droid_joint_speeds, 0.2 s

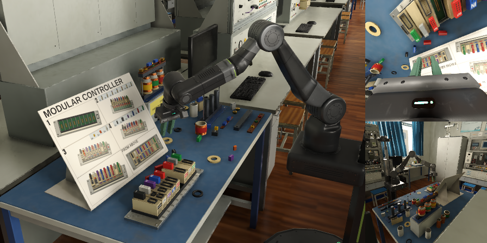R joints -44 50 62 -17 62 -104, 606 365 199, 25 -11 -96, 42 91 0, 23. Torso joints 488. Base. Camera -96 1613 886, 41 -81 -41, -89 -45 -1

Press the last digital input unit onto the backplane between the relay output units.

[0.38, -0.17, 0.33, -0.02, -0.15, 0.15, 0.76, 0.000, 0.000, 0.000, 0.00]
